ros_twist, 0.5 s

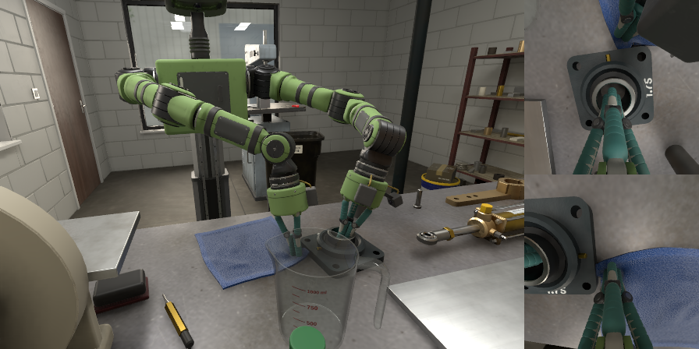R 557 151 15, 24 10 -97, 64 -77 8, 2. L 574 252 39, 1 -33 -94, -87 -47 16, 2. Camera 1049 -37 372, -92 21 -32, 24 97 -3

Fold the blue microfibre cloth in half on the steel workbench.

right_twist: {linear: {x: -0.060, y: 0.009, z: -0.015}, angular: {x: 0.00, y: -0.01, z: -0.15}}
right_gripper: {position: 0.000}
left_twist: {linear: {x: -0.010, y: 0.002, z: 0.000}, angular: {x: 0.00, y: 0.00, z: 0.00}}
left_gripper: {position: 0.000}
